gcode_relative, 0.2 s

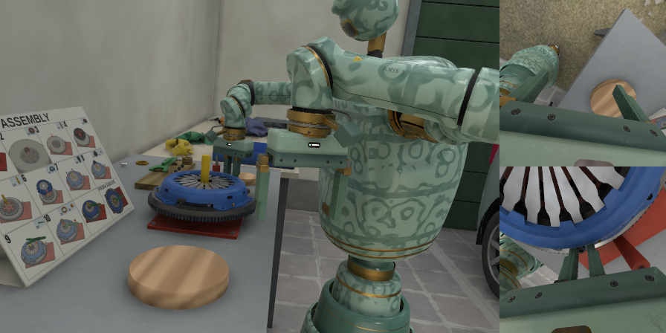R 373 -197 82, -1 1 -100, 70 -71 -1, 16. L 375 364 190, 1 1 -100, 100 3 1, 110. Base. Camera 589 902 386, -23 -95 -23, -97 22 9

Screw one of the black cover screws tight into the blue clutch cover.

T1 G91 G1 X-6.4 Y-0.1 Z1.8 A-0.2 B-0.2 C-1.3 S0.5
M100 (base) 0.3 0.0 0.0
